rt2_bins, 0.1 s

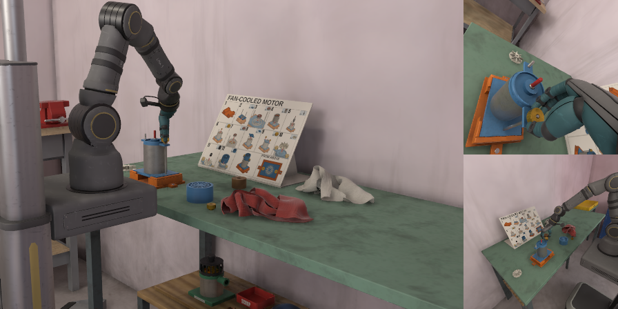R 431 221 156, -2 -2 -100, 58 82 -2, 17, tips 11 24 104, 20 53 105, 5 54 105. Base. Camera -621 -1223 463, 67 72 -20, 73 -68 1

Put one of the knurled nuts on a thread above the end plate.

0 128 128 128 127 128 108 247 128 128 128 128 128 128 128 128 128 128 128 128
